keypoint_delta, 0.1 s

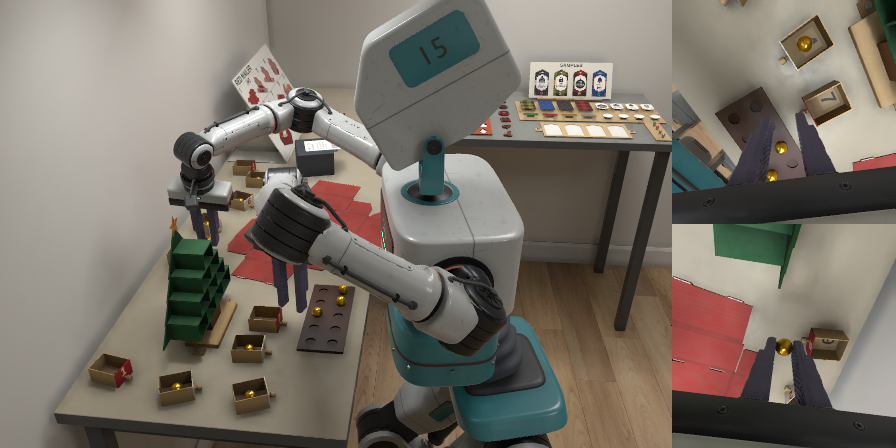R -314 761 1249, -5 96 27, -99 -9 13, 21. L -108 768 1014, 0 100 0, -88 0 48, 31. Base. Camera 1649, -1 50 86, 100 3 0

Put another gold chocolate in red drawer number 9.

R456513518491500501500500500 L530509532504500505498500496 B500500500
